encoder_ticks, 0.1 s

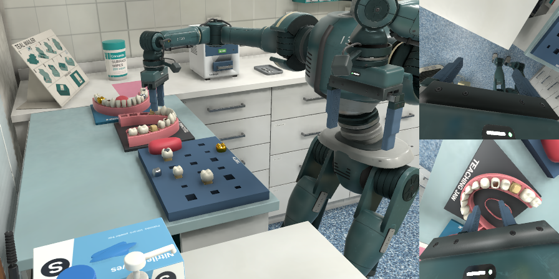R joints 89 75 -86 95 -90 93 -110, 438 -435 105, 0 1 -100, 75 66 0, 41. L joints 122 67 -97 108 -71 107 -137, 391 329 251, 0 0 -100, 0 -100 0, 110. Torso joints 419. Base. Camera 953 765 530, -47 -79 -40, -85 52 -3
3064,2898,1071,3133,1029,3111,791,41,3435,2814,940,3274,1238,3266,484,110,419,0,0,2048

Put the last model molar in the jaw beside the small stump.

3087,2838,1044,3180,1037,3102,984,41,3435,2814,940,3274,1238,3266,484,110,419,0,0,2048
